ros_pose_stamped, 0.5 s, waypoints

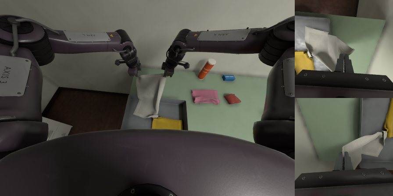R 584 -124 311, 19 10 -98, -97 13 -18, 3. L 589 67 304, 16 -15 -97, 98 -12 18, 2. Base. Head 0 62. Camera 123 -1 842, 46 0 -89, 0 -100 0
right_pose: {position: {x: 0.5838, y: -0.1236, z: 0.3107}, orientation: {x: -0.660, y: 0.744, z: -0.028, w: 0.106}}
right_gripper: {position: 0.0031}
left_pose: {position: {x: 0.5895, y: 0.0672, z: 0.3041}, orientation: {x: 0.750, y: 0.652, z: 0.010, w: 0.112}}
left_gripper: {position: 0.0023}
base: {forward: 0.0000, left: 0.0000, turn_left: 0.000}
head: {pan: 0.001, tilt: 1.082}

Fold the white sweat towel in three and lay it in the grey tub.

right_pose: {position: {x: 0.6112, y: -0.1297, z: 0.3033}, orientation: {x: -0.660, y: 0.741, z: -0.042, w: 0.111}}
right_gripper: {position: 0.0001}
left_pose: {position: {x: 0.6078, y: 0.0623, z: 0.2917}, orientation: {x: 0.750, y: 0.650, z: 0.019, w: 0.124}}
left_gripper: {position: 0.0000}
base: {forward: -0.0002, left: 0.0002, turn_left: 0.000}
